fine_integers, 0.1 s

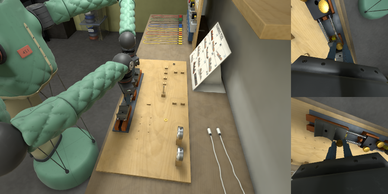R 662 -110 108, 0 0 -100, -52 86 0, 21. L 629 123 101, 0 0 -100, -85 53 0, 21. Base. Camera 866 -743 720, -13 73 -67, 99 15 -3
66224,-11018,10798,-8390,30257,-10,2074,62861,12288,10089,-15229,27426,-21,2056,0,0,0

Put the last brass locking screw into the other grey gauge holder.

66221,-10832,10158,-8394,30259,-22,908,62857,12285,10149,-15227,27419,-55,921,1,7,5
